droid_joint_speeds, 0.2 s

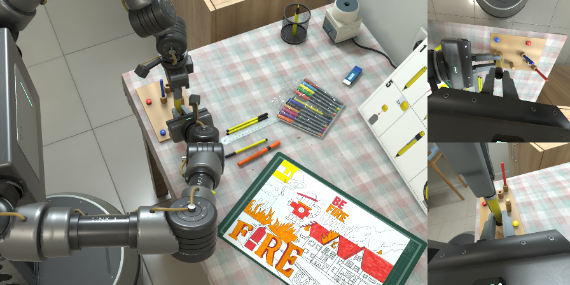R joints 90 16 -115 96 -8 18 77, 483 109 831, -17 85 -50, 98 20 0, 15. L joints 132 9 -132 111 -45 27 -168, 482 117 914, 0 0 -100, -7 100 0, 17. Torso joints 601. Base. Camera 398 -760 2107, 10 51 -86, 98 -20 0

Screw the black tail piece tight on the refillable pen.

[0.00, 0.00, 0.00, 0.00, 0.00, 0.00, 0.00, 1.00, 0.00, 0.00, 0.00, 0.00, 0.00, 0.00, 0.00, 0.71, 0.000, 0.000, 0.000, 0.00]
